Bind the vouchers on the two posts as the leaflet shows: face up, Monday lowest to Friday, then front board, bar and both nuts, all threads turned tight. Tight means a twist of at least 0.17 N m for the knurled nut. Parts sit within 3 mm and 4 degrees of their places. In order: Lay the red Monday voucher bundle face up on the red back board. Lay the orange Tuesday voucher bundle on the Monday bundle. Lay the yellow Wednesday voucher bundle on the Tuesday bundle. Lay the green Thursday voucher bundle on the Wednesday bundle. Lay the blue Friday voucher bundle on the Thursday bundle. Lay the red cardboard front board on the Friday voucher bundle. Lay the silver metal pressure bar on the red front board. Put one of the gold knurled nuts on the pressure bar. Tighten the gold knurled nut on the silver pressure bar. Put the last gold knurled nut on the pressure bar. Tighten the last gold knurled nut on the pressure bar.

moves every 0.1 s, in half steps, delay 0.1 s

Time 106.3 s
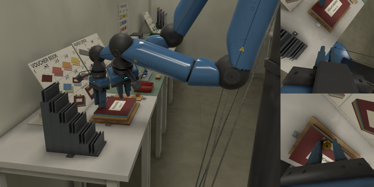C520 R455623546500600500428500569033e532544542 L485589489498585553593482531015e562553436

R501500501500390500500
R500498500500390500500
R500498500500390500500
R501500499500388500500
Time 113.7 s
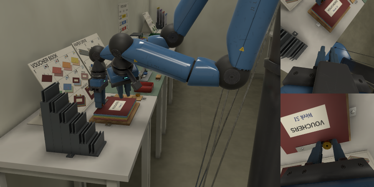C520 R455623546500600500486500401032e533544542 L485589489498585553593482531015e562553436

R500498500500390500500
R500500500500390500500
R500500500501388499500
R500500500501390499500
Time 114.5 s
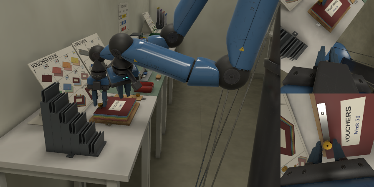C520 R455623546500600500600500497032e533544542 L485589489498585553593482531015e562553436

R500500500500390500500
R500498500500396500483
R500498500500432500500
R501500501500478500500
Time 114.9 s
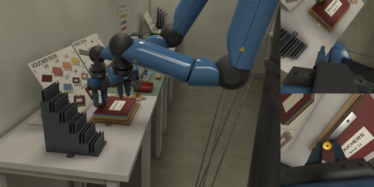C520 R455623546500600500571500571032e533544542 L485589489498585553593482531015e562553436

R501500501500538500500
R500500500500586500500
R500500500500606500500
R500500500500610500500
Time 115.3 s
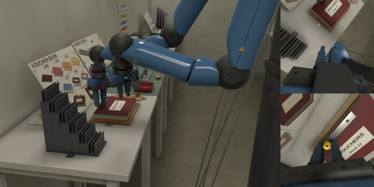C520 R455623546500600500584500554024e533544542 L485589489498585553593482531015e562553436

R500500500500610500500
R500500500500610500500
R500500500500610500500
R500500500500610500500
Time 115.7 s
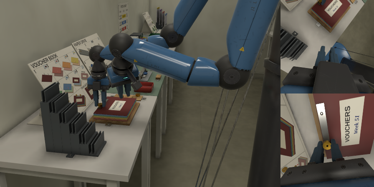C520 R455623546500600500597500475024e532544542 L485589489498585553593482531015e562553436

R500500500500610500500
R500500500500612500500
R500500500500610500500
R500500500500610500500
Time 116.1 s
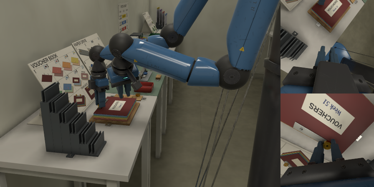C520 R455623546500600500546500411024e532544542 L485589489498585553593482531015e562553436

R500500500501610501500
R500500500501610501500
R500500500500610500500
R500500500500612500500
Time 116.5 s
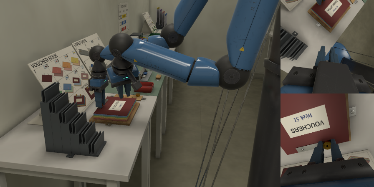C520 R455623546500600500465500406024e533544542 L485589489498585553593482531015e562553436

R500500500500610500500
R500500500500610500500
R500500500500610500500
R500500500500610500500
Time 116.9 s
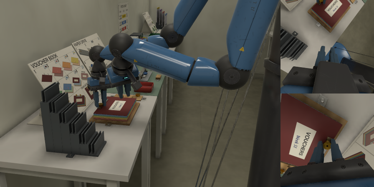C520 R455623546500600500407500464024e532544542 L485589489498585553593482531015e562553436

R500500500500610500500
R500500500500610500500
R500500500501610501500
R500500500501610501500
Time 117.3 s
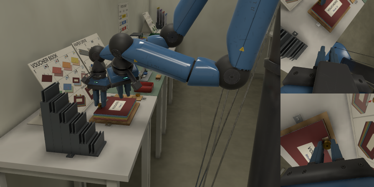C520 R455623546500600500411500545024e532544542 L485589489498585553593482531015e562553436

R500500500500610500500
R500500500500604500510
R500500500500570500508
R500500500500530500500
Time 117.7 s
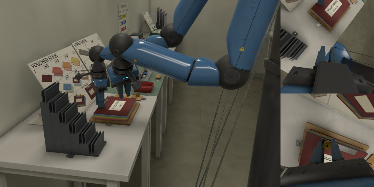C520 R455623546500600500471500596024e532544542 L485589489498585553593482531015e562553436

R500500500501508501500
hold
R500500500500500500500
hold
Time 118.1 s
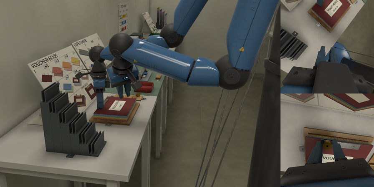C520 R455623546500600501485499599032e533544542 L485589489498585553593482531015e562553436

hold
hold
R503500500500454500500
R503500500500408500500
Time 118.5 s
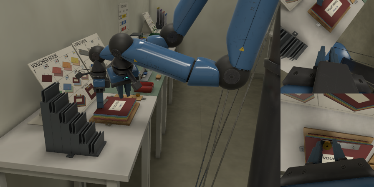C520 R455623546500600501480499598032e532544542 L485589489498585553593482531015e562553436

R500498500500390500500
R500498500500390500500
R500500500500390500500
R500500500500390500500
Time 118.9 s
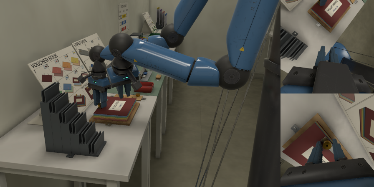C520 R455623546500600501415499553032e533544542 L485589489498585553593482531015e562553436

R500500500500390500500
R500500500500390500500
R500500500501390499500
R500498500501390499500
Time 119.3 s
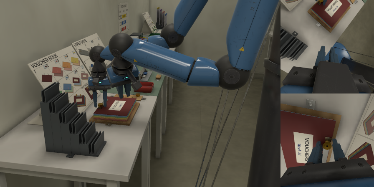C520 R455623546499600500404500472032e533544542 L485589489498585553593482531015e562553436

R500498500499390499500
R500500500499388499500
R500500500500390500500
R501498499500390500500
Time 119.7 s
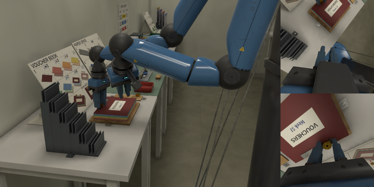C520 R455623546500600500457500410032e532544542 L485589489498585553593482531015e562553436

R501498499500390500500
R500500500500390500500
R500500500500390500500
R500500500500390500500
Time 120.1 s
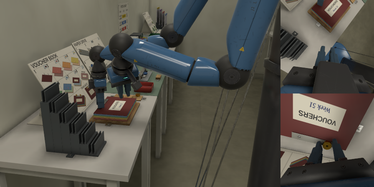C520 R455623546500600500538500407032e532544542 L485589489498585553593482531015e562553436

R500500500500390500500
R500498500500390500500
R501498501500390500500
R501500501500390500500
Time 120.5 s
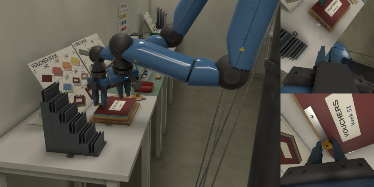C520 R455623546500600500594500466032e532544542 L485589489498585553593482531015e562553436

R500500500501390501500
R500498500501390501500
R501500499500390500500
R500500500500396500484
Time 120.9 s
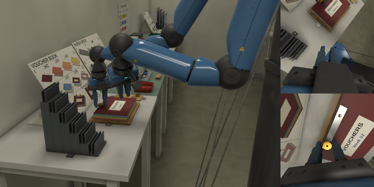C520 R455623546500600500588500547032e533544542 L485589489498585553593482531015e562553436

R500500500500432500500
R500498500500478500500
R500498500500538500500
R500500500500586500500
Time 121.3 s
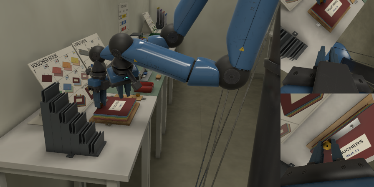C520 R455623546500600500566500575025e533544542 L485589489498585553593482531015e562553436

R500500500500606500500
R500500500500610500500
R500500500500610500500
R500500500500610500500
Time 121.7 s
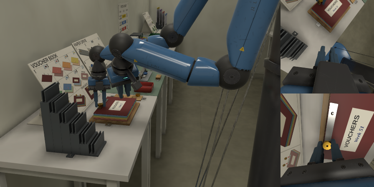C520 R455623546500600500600500506024e532544542 L485589489498585553593482531015e562553436

R500500500500610500500
R500500500500610500500
R500500500500612500500
R500500500500612500500
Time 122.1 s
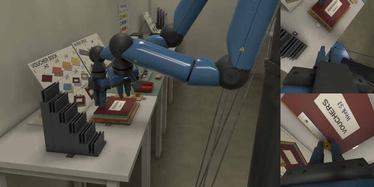C520 R455623546500600500571500430024e532544542 L485589489498585553593482531015e562553436

R500500500500610500500
R500500500500610500500
R500500500500610500500
R500500500501610501500
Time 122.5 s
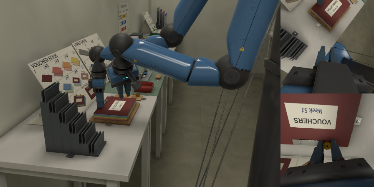C520 R455623546500600500495500400024e532544542 L485589489498585553593482531015e562553436

R500500500501610501500
R500500500500610500500
R500500500500610500500
R500500500500610500500
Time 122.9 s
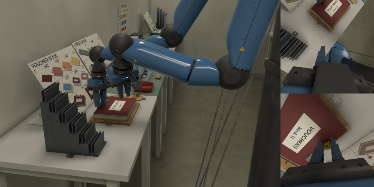C520 R455623546500600500423500436024e532544542 L485589489498585553593482531015e562553436

R500500500500610500500
R500500500500612500500
R500500500500612500500
R500500500500610500500
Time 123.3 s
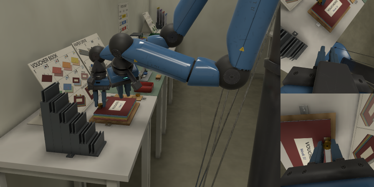C520 R455623546500600500401500515024e532544542 L485589489498585553593482531015e562553436

R500500500501610501500
R500500500501610501500
R500500500500610500500
R500500500500604500510
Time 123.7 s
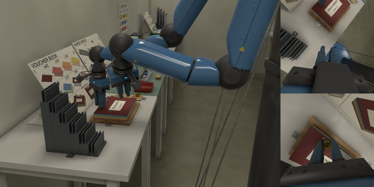C520 R455623546500600500445500583024e532544542 L485589489498585553593482531015e562553436

R500500500500568500508
R500500500500530500500
R500500500501510501500
hold
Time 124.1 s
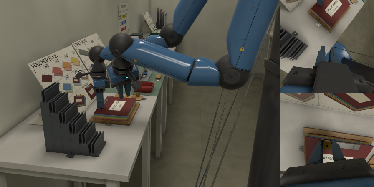C520 R455623546500600500485500599032e532544542 L485589489498585553593482531015e562553436

hold
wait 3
R500500500499454499500
R500500500499408499500
R500500500500392500500
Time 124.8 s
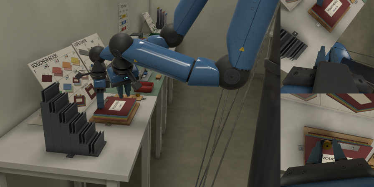C520 R455623546500600500471500596032e532544542 L485589489498585553593482531015e562553436

R501500501500390500500
R503498500500390500500
R500498500500390500500
R500500500500388500500
